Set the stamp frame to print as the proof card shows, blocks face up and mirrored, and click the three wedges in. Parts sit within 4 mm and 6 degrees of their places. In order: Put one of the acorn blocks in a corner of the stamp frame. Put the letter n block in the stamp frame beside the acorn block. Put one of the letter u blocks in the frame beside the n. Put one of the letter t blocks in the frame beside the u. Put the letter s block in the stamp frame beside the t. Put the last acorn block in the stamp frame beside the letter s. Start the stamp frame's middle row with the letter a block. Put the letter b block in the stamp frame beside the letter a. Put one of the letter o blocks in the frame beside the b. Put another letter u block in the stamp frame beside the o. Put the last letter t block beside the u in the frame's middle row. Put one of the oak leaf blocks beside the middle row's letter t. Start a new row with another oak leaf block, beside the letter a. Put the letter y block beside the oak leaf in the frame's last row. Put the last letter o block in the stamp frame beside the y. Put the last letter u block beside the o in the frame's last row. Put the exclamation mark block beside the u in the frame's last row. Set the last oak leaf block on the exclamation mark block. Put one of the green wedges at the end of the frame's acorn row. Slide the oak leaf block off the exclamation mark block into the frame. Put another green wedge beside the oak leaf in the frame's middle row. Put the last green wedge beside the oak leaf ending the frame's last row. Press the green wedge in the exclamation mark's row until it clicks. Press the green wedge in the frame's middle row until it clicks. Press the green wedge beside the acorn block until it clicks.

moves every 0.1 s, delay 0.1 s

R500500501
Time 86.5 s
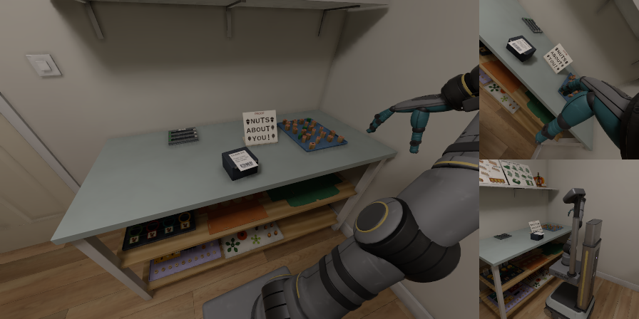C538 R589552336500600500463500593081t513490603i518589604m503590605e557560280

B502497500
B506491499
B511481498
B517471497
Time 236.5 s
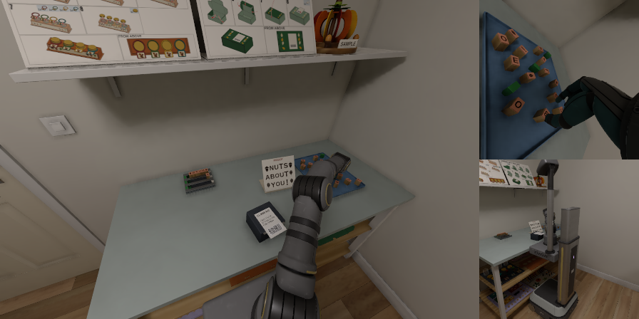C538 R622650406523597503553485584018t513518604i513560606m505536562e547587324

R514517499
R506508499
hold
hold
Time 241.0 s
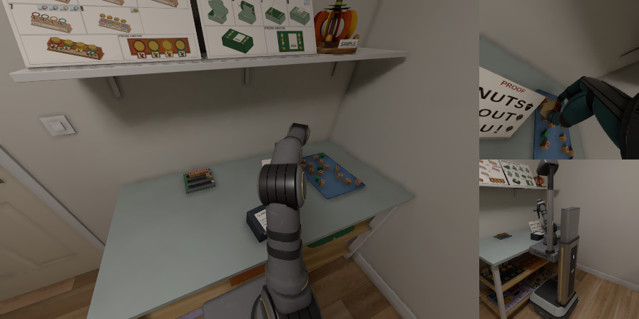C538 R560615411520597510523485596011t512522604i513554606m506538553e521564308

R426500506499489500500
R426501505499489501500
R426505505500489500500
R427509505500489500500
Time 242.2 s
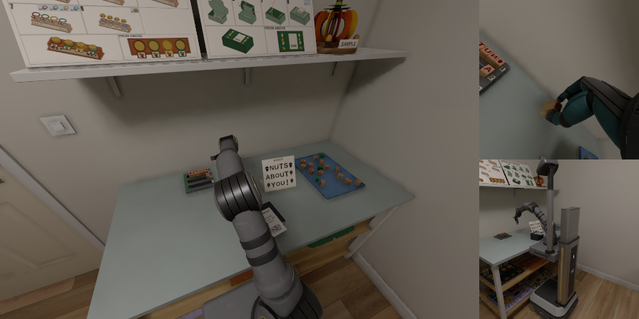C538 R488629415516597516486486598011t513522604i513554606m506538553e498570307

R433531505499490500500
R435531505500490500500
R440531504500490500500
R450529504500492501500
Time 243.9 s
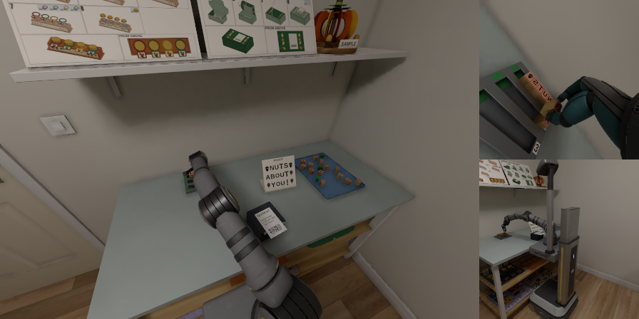C538 R448651418511598518465487593011t513522605i513554606m506538552e486592316

R502521501
R502517500
R502514500
R502510500
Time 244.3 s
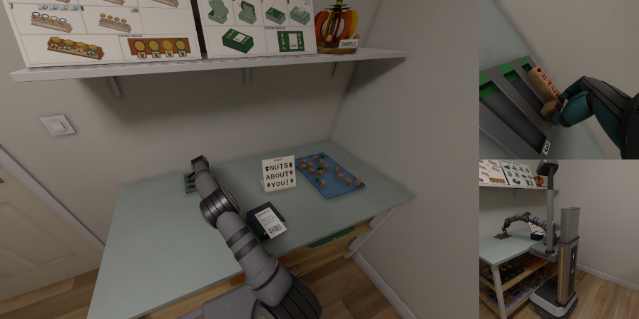C538 R448658418511598518464488592011t513522605i513554606m506538552e486595317

R502508501
hold
hold
R501501501
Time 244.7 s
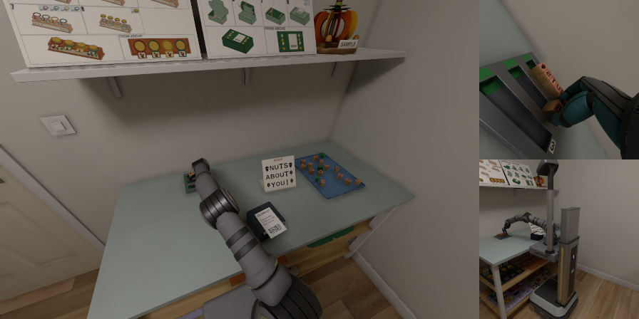C538 R449662418511598518464488592012t513521605i513552605m506538552e486596318

hold
hold
R501501501t500509498i501494498
Rt500503500i500498500
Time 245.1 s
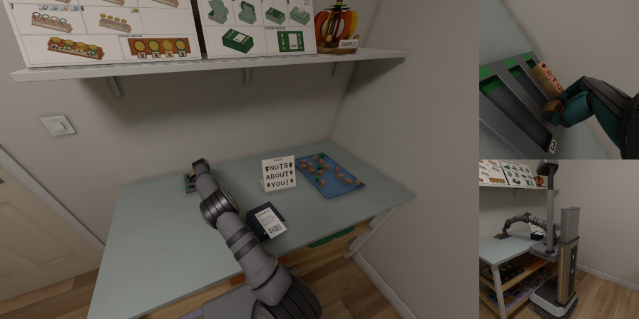C538 R449662418511598518464488592012t513521605i513553605m506538552e486596318

Rt500499500i500501500
Rt500498500i500501500
Rt500497500i500501500
Rt500497500i500502500
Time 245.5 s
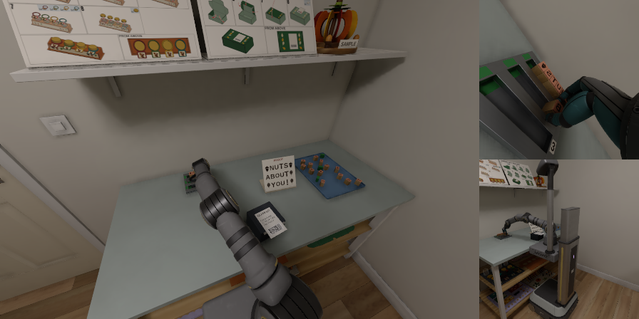C538 R449662418511598518464488592014t513520605i513555606m506538552e486596318

Rt500495500i500503500
Rt500495500
Rt500494500
hold
R501499500t500495501
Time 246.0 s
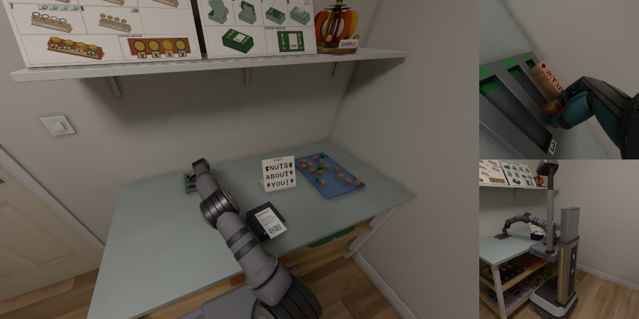C538 R449662418511598518464487592017t513518604i513557606m506538552e486596318

R501489500
R502477500t501495501i500502500m500500502
R508470500500501501500t501500500i500503500m500499505
R516471499500502501500t500504500m500498506
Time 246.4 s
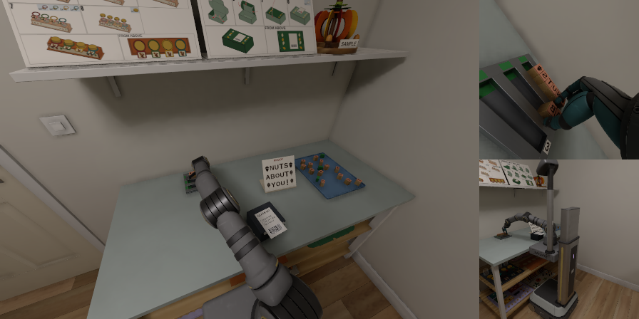C538 R449657418511598518464487592023t513512605i513559606m506537553e486595317

R532470498499504501500t500505500m500499506
R545467497499506501500m500500505e513466488
R558464496499508501500
R563464495499509501500m500501502
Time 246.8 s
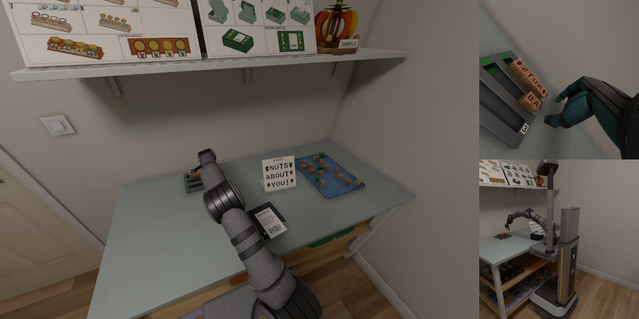C538 R460647417511598516469488594019t513517605i513561606m506536560e490585315

R567464495499510501500t500501499
R568465494499510502500m500500501
R569466495499510502500
R569467495499510502500
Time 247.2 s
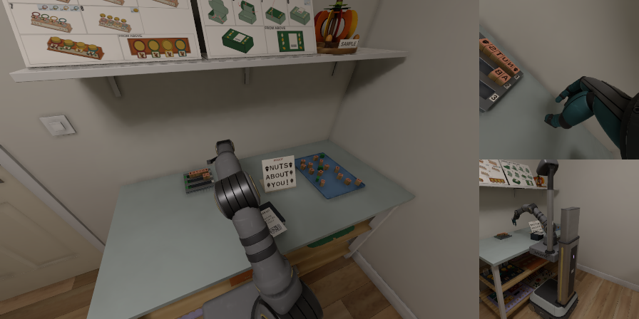C538 R480636416511598515479488597018t513518605i513561606m506537562e498573310

R569467495499510502500
R569467495499510502500
R569469495499509502500
R570471495499510501500
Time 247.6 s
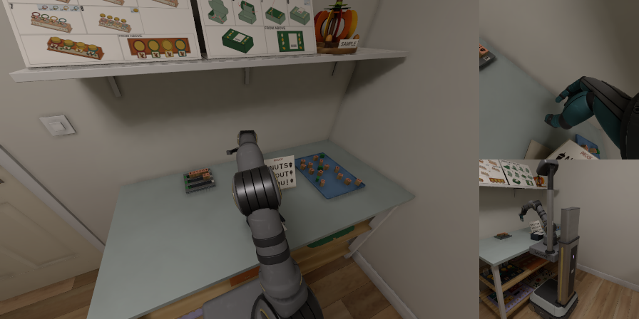C538 R507623414509599513492488599018t513518604i513561606m506536562e508565306

R572477495499510501500
R573484494499510502500
R574492494499510502500
R575496495499511502500
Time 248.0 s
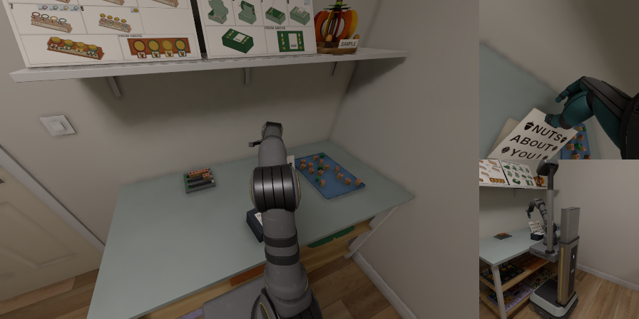C538 R532616412508599510504489599018t513518604i513561606m506536562e516562305

R576498495500511502500
R576500495500511502500
R576503494500511502500
R574508494500511502500
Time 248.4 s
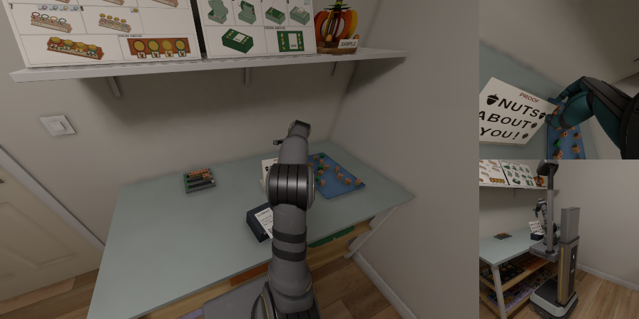C538 R558615411507599509517490598018t513518604i513561606m506536562e524563307

R571518495500510502500
R566530495500509502500
R560543496500508502500
R555551496501508501500
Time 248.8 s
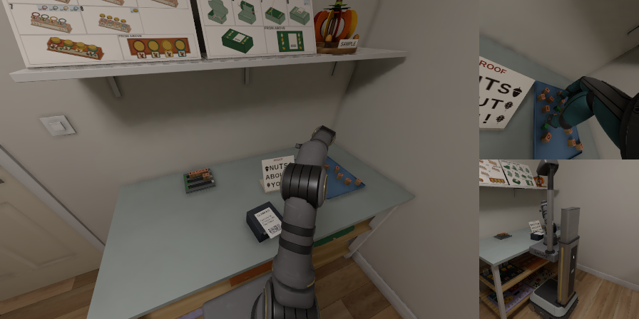C538 R580620409505600508528491596018t513518604i513561606m506536562e534568312

R551556496501508501500
R547557496501507501500
R541555496500506501500
R535550497500505501500
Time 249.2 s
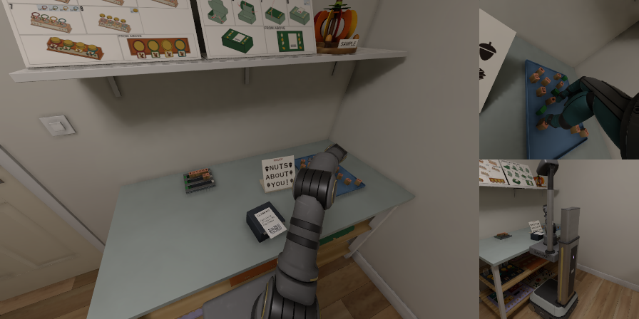C538 R600641408504600508538491592018t513518604i513561606m506536562e544576318

R525539498e516525510
R517527499501503500500
R508515500
hold
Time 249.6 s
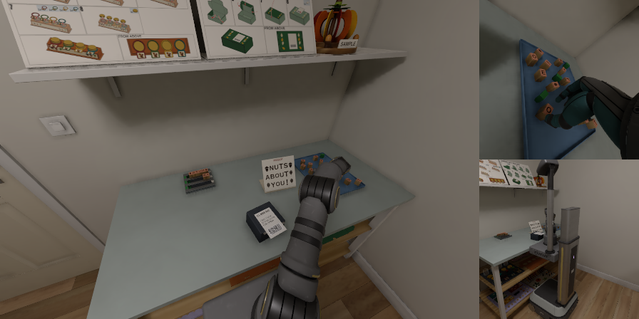C538 R609655407504600508542491591018t513518604i513561606m506536562e550585322

R501501500500500500500
hold
hold
R500508502
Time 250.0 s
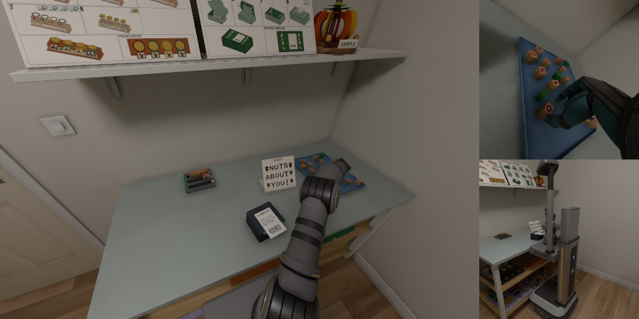C538 R610656407504600508542491590018t513518604i513561606m506536562e551587322

R501516504
R501520504
R501517502t499502500i500496500
R500509501t499504500i500494500
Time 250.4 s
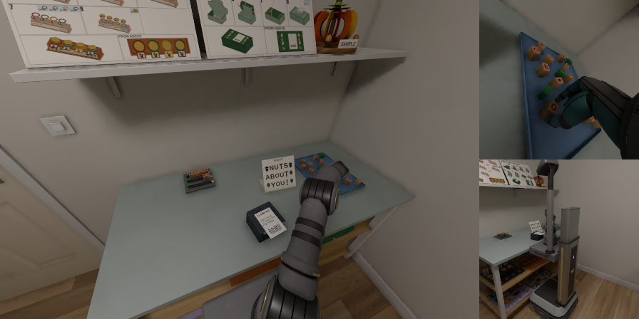C538 R610660408504600508542491590018t513518604i513561606m506536562e552589323

Rt500504500i500494500
Rt500504500i500495499
R499500500t500504500
Rt500503500i500495499
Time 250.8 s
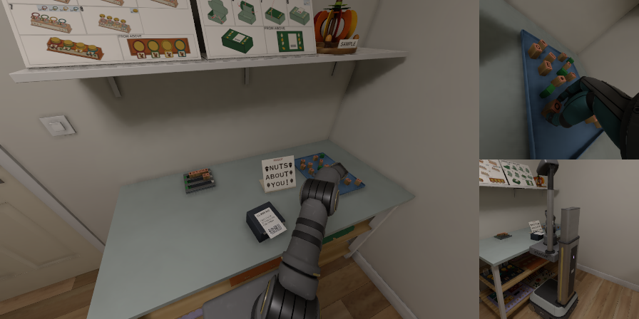C538 R610662408504600508542491590012t513521604i513556606m506536562e553591323

Rt500507498i501492498m500500498
Rt501509497i502489497m500500497
R500499500
R500493500t501509498m500500497
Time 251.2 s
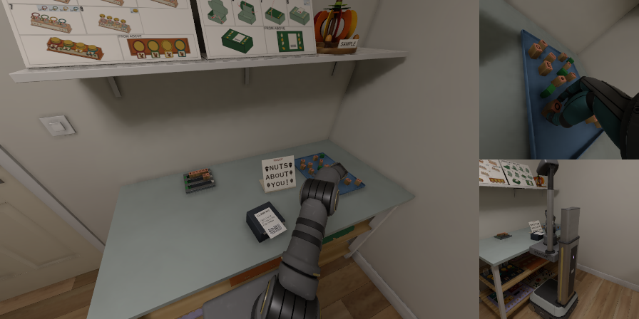C538 R610663408504600508542491590011t512522604i513554605m506536560e553591323

R500485500m500500497
R500473500
R499466500500499500500t501510498m500500497
R494465501
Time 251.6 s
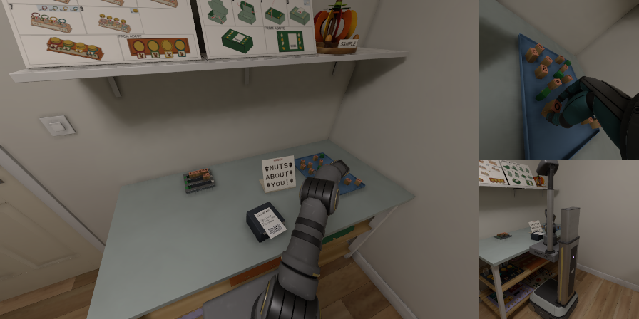C538 R610658408504600508542491590011t512522604i513554605m506536557e552589323

R487467501500498500500
R476463502500497500500m500500498
R466455502500495500500
R457448502499494500500
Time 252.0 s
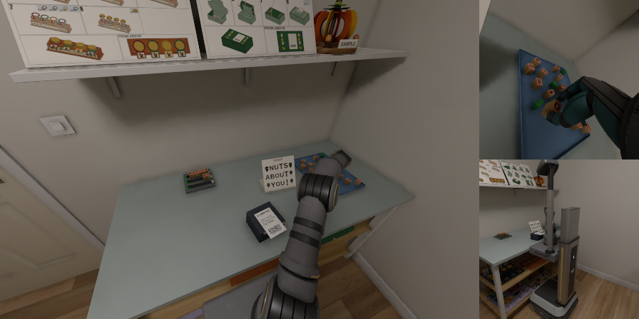C538 R605644409504600508539491591011t512522604i513554605m506537554e549583321

R450446503499493500500m500501499
R446447503499493500500
R443450503500492500500
R439458503500492500500
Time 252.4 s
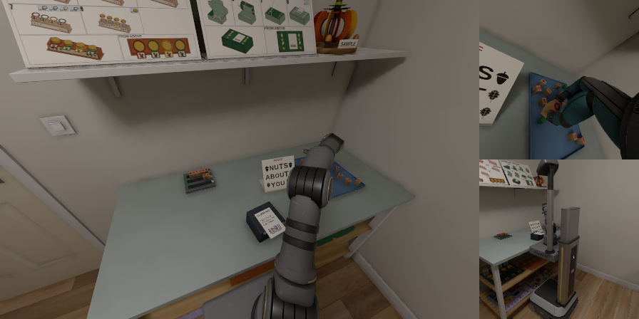C538 R588626409503600508532491594011t512522604i513554605m506537553e539572316

R434467504500491501500
R429479505499490501500
R426489505499490501500
R425497504499490500500
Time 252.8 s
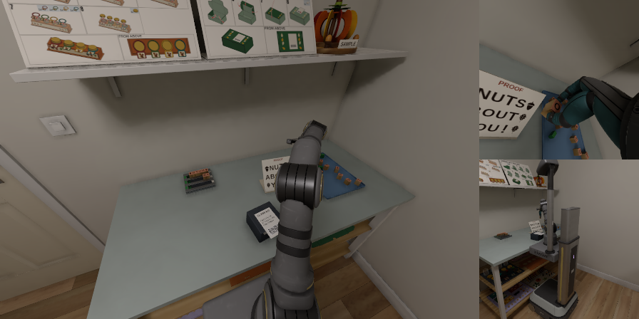C538 R565615410502600508521492597011t512522604i513554605m506537553e530565310

R425499504500490500500
R425500504500489500500
R425502505500489500500
R425507505499489500500
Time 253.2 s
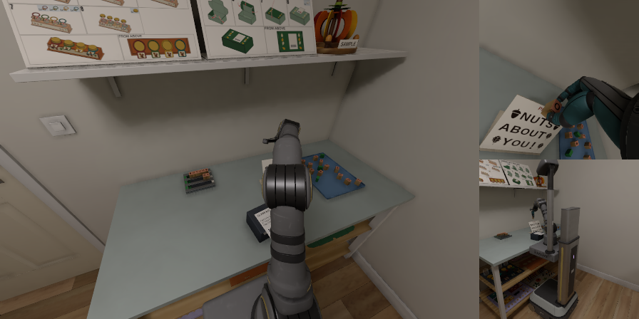C538 R538615412501600508509492599011t512522604i513554605m506537553e522562306

R426513505499490500500
R427520504500490501500e476507503
R429524504500490501500e476509505
R430527504500490501500
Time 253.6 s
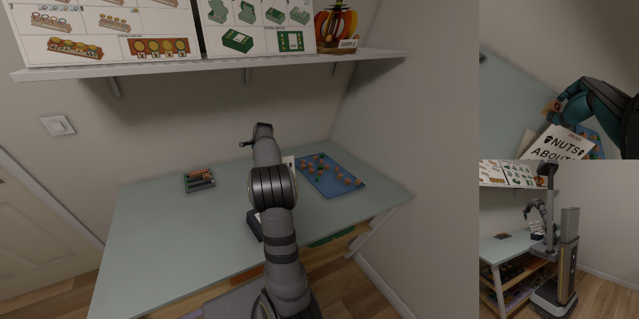C538 R513620413500600508497492600011t512522604i513554605m506537553e515563306

R430527504500490500500
R430528504500490500500
R430528504500490500500
R431528504500491500500t502510498i501491498
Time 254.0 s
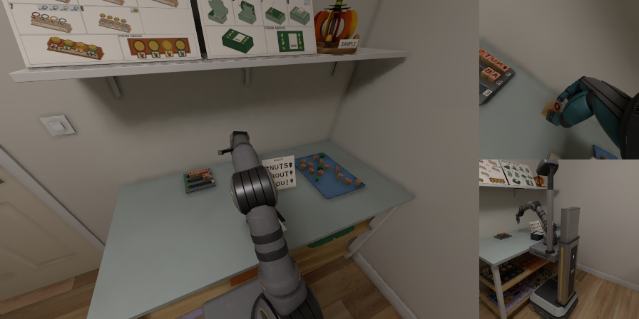C538 R488629414499600507485493599011t512522604i513554605m506537553e507567309

R431528504500491501500
R431529504500491501500
R432530504500490501500
R439530504500491500500
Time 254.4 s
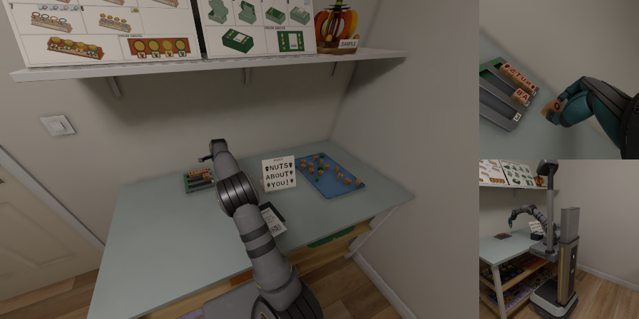C538 R467638415498600507475493597011t513523604i513554606m506537553e498576313

R447529503500492500500
R462524502
R476518502501497501500
R488510501
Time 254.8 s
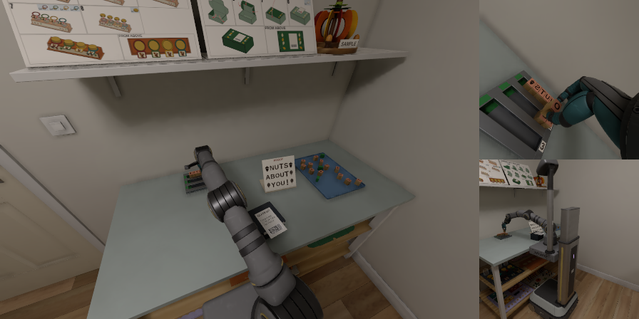C538 R446649416498600506466494594011t513523604i513554606m506537553e491590318

R495505501
hold
hold
hold
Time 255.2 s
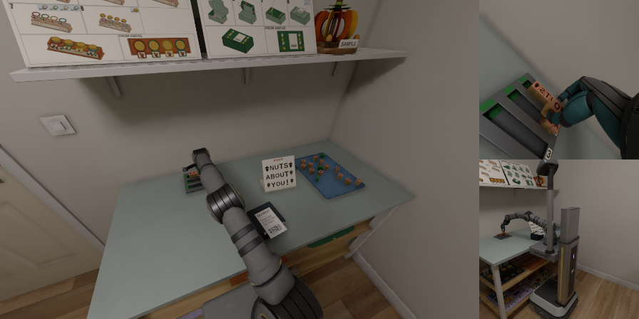C538 R444651416497600507465492593011t513523604i513554606m506537553e490593319

hold
hold
R502499500
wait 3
R502508500499498499500
